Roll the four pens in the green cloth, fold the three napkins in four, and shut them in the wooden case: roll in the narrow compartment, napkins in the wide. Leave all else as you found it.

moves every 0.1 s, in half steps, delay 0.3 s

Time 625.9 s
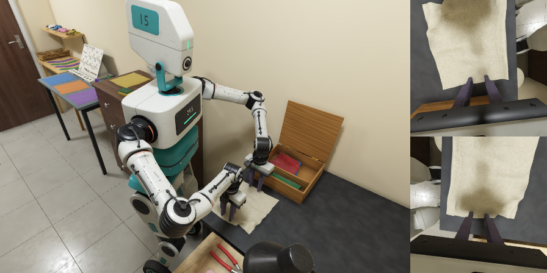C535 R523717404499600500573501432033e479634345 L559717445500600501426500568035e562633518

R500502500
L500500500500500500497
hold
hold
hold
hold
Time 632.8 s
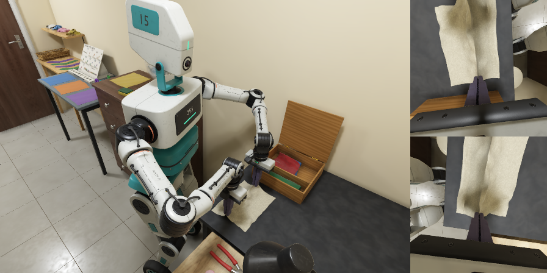C535 R523709405499600500574501433002e479631344 L560709445500600500426500567002e563630520

R493448511500502500500 L493446507
R491452509 L493450509
R491456509e506472501 L493456509500502500500e503472510
R491460509 L491462509
R491466509 L491466507
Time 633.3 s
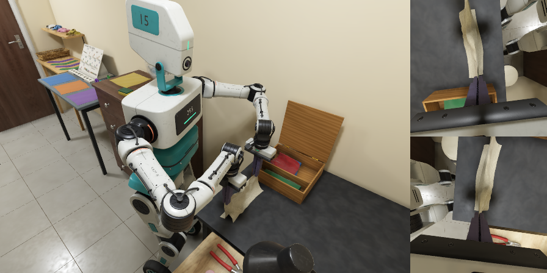C535 R521693407500600500573500432002e480624343 L558694447499600500426499567002e564624522

R493472507 L493472507
L496486504
R500496502
L500500500
hold
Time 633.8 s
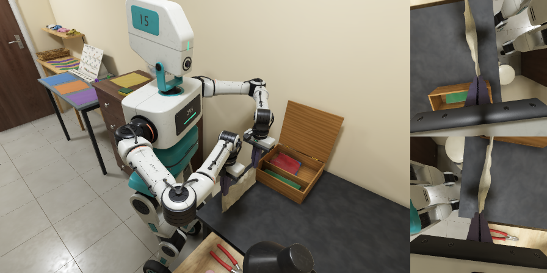C535 R518683409500600500573500432002e482618344 L556683450499600500427499568002e564618524

hold
hold
hold
hold
hold
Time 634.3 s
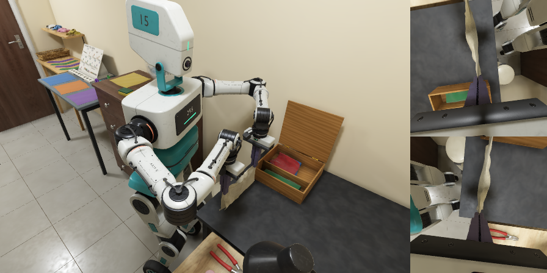C535 R518682409499600500573501432002e482618344 L555683450499600500427499568002e564618524

hold
hold
hold
hold
hold
